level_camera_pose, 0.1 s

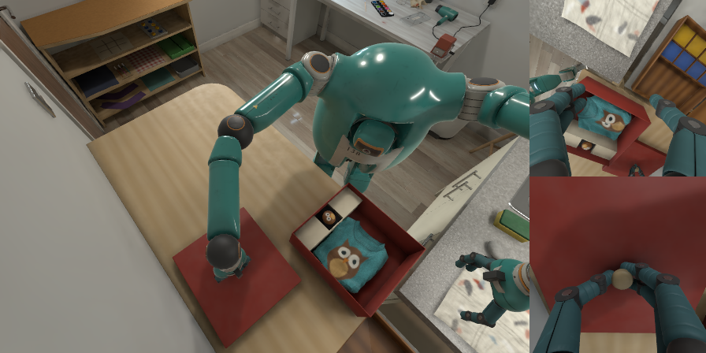R -82 761 117, -1 100 0, 76 0 65, 7, tips 0 -11 143, 12 11 144, -12 14 144. L 454 586 49, 1 100 1, -36 1 -93, 91, tips 0 55 145, 12 -53 147, -12 -53 147. Base. Camera 799, 1 87 49, 100 -1 0
R480690279499600500576500565007t500500500i500500500m500500500 L613646262501600501464501407091t500500500i500500500m500500500 B500500500

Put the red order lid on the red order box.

R480688280499600501576500565000t500519490i500488495m500484494
